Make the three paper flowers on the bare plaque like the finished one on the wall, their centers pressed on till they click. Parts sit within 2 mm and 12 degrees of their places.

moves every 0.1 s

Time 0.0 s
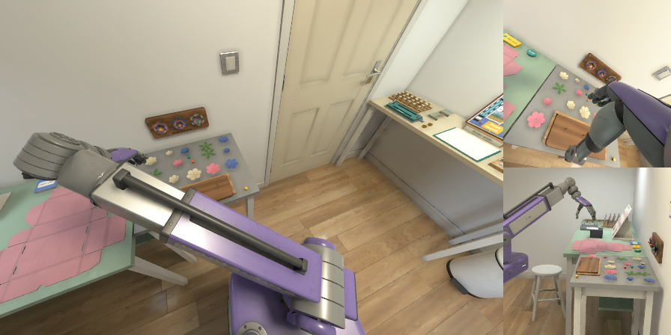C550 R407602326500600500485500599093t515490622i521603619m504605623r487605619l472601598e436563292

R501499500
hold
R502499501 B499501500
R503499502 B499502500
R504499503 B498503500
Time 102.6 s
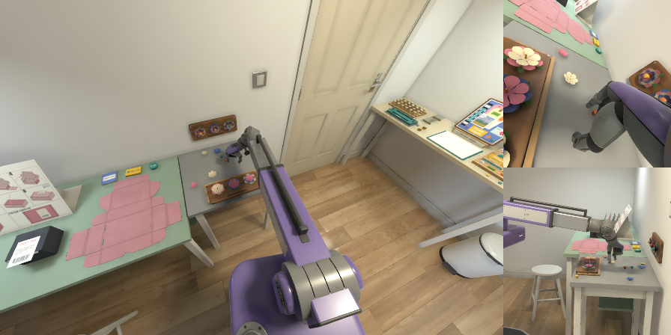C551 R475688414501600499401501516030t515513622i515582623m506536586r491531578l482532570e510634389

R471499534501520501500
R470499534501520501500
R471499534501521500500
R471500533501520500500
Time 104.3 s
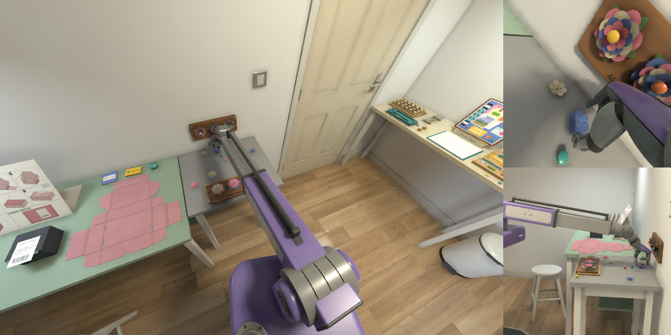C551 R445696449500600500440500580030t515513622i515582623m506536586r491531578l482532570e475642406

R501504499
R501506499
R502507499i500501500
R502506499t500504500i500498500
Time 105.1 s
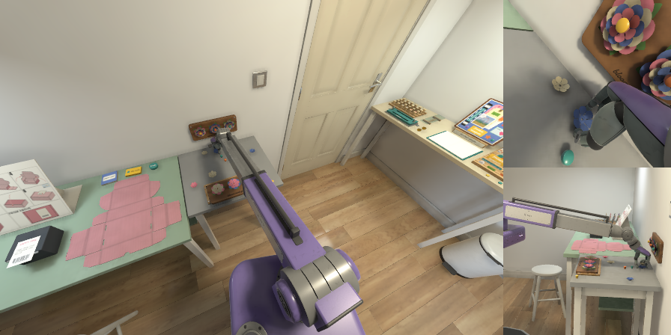C551 R445700448500600500441500580020t515520623i515575623m506536586r491531578l482532570e475646406

Rt500496499i500496499r500500499
Rm500500499r500500498l501500499
R501499499i500498500
R502494498m500499498r500499498
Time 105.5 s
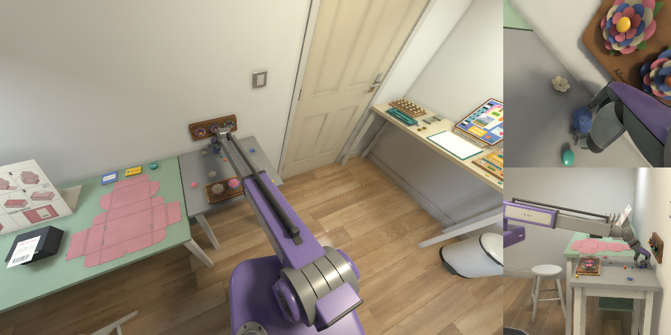C551 R445700448501600500441501580023t515516621i515572623m506536585r491531577l482532569e474646406

R502486496500499500500t500502500i500496499
R504474489500496501500
R505465481500491501500i500497500
R505466475500486500500
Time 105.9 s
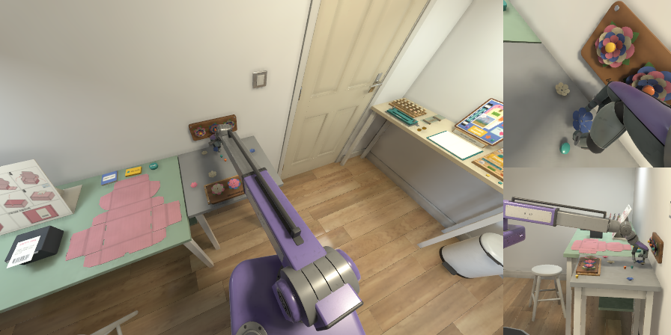C551 R446690443500600500435500576022t515516622i515571623m506535584r492531577l482532569e477639403

R503472472500482500500
R502481468500480500500
R504489462500480500500
R505495457500480500500
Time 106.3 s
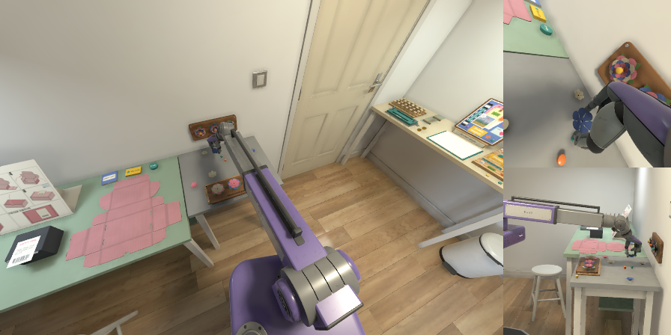C551 R447684430501600501417500556021t515516622i515570623m506535584r492531577l482532569e481632396

R505497455499480501500
R505499454499479501500
R506499454499479500500
R506500454499479500500
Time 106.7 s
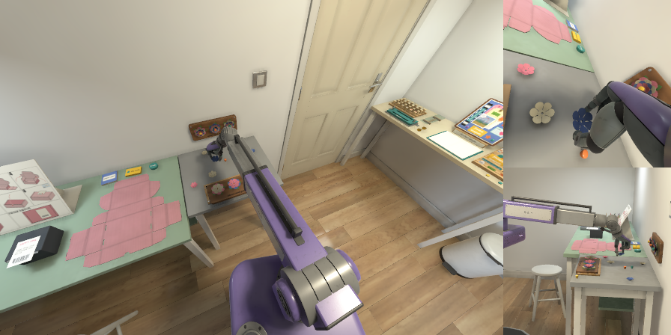C551 R448684415500600501406500534021t515516622i515570623m506535584r492531577l482532569e486631385

R506499454499480500500
R506500454499480500500
R506500454499479500500
R506500454499479500500
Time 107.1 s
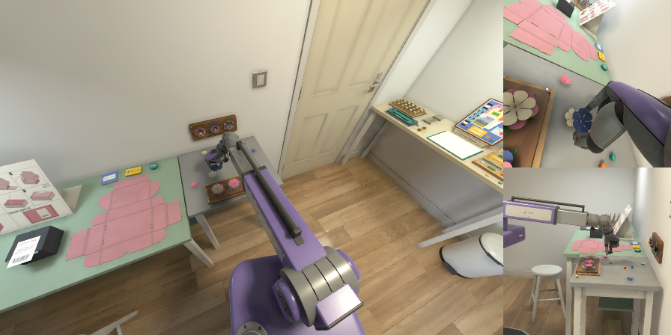C551 R450684395500600501400500504021t515516622i515570623m506535584r492531577l482532569e489631376

R506499454499479500500
R506499454499480500500
R505500455499480500500
R505500461499481500500
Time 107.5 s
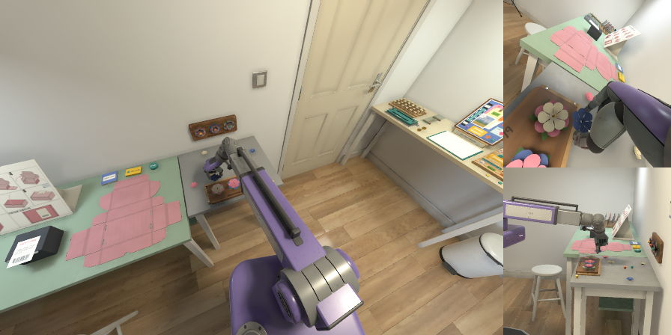C551 R452684378500600501403500477021t515516622i515570623m506535584r492531577l482532569e490631366

R505500467499482499500
R504500477499487499500
R502500485499492500500
R501499493500496500500
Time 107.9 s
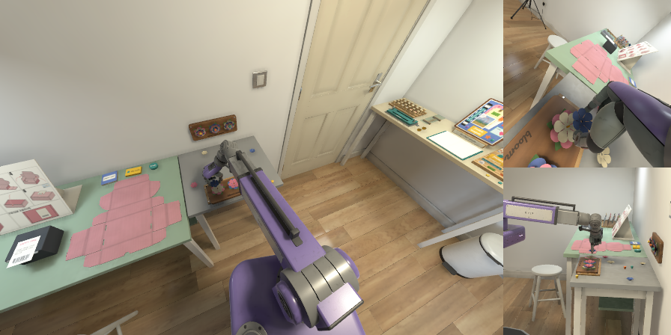C551 R453684370500600500407500462021t515516622i515570623m506535584r492531577l482532569e489631361

R501499497500498500500
hold
hold
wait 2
R505503499
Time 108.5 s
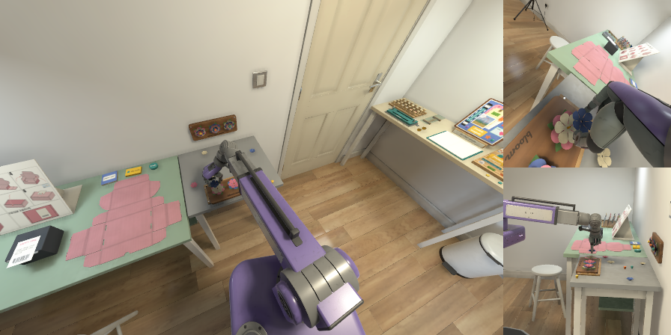C551 R453684369500600500408500461021t515516622i515570623m506535584r492531577l482532569e489631361

R508506498
R508508498
R506508498
R504509499
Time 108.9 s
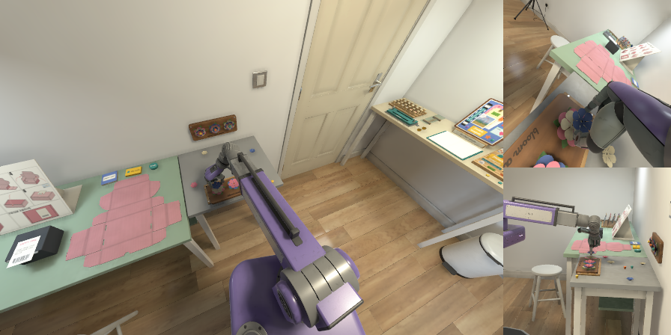C551 R455687369500600500408500461021t515516622i515570623m506535584r492531577l482532569e491634360

R502508499
R501507500500501500500
R501506500
R501505500
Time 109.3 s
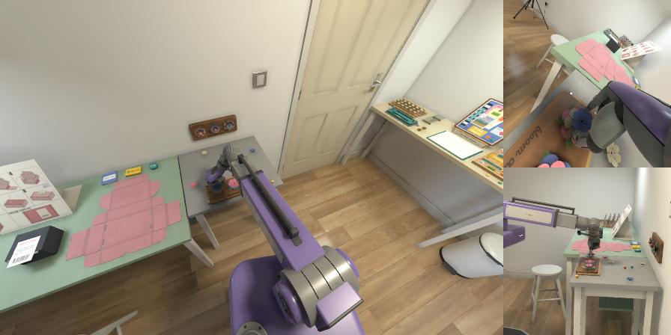C551 R456690369500600500408500462021t515517622i515570623m506535584r492531577l482532569e491636360

R501504499
R501502499
hold
hold
hold
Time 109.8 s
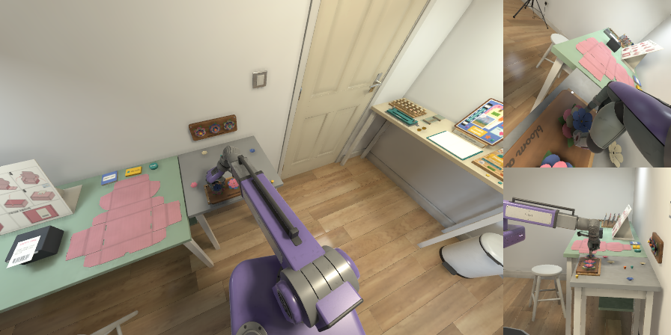C551 R456692369500600500408500462021t515517622i515570623m506535584r492531577l482532569e491637360

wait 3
R501498500t500501500i500499500
Rt500499500i500501500r500500499
Rr500500499
Rt500499500i500501500r500499500
Rt500499500i500501500r500499500
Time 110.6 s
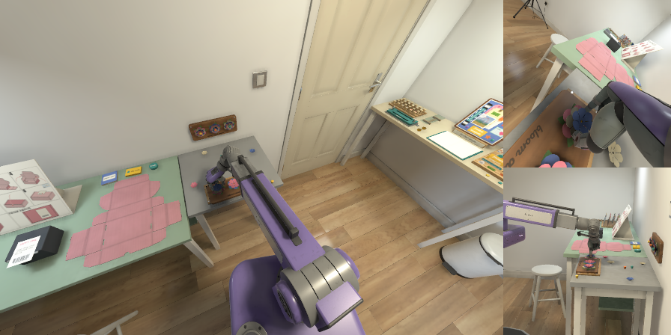C551 R456691369500600500408500462022t515515622i515571623m506535584r492531577l482532569e491637360

Rt500497500i500503500r500500499
R501498499t500493500i500508500m500500501r500501500
R501494499i500511500m500501502l500500501
R500490501t500497500r500500501l500500502
